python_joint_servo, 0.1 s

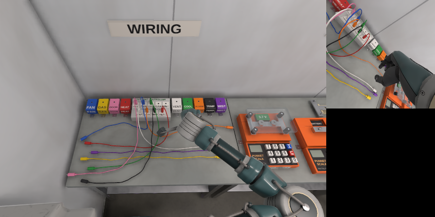R joints 89 78 -88 126 56 -76 42, 479 -304 197, -2 -27 -96, 100 8 -5, 12, tips 15 27 124, 15 66 126, 6 43 74, -10 40 66, -21 39 60. Torso joints 691. Base. Camera 114 -176 910, 54 -2 -84, -2 -100 1
arm.servo_j([1.556, 1.363, -1.542, 2.200, 0.975, -1.320, 0.734])
arm.gripper.move(0.012)
arm.move_thumb(0.015, 0.027, 0.124)
arm.move_index(0.015, 0.066, 0.126)
arm.move_middle(0.006, 0.043, 0.074)
arm.move_ring(-0.010, 0.040, 0.066)
arm.move_little(-0.021, 0.039, 0.060)
torso.move(0.691)
base.move(0.000, 0.000, 0.000)

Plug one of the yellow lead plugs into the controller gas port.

arm.servo_j([1.513, 1.415, -1.581, 2.314, 0.794, -1.425, 0.756])
arm.gripper.move(0.013)
arm.move_thumb(0.015, 0.028, 0.124)
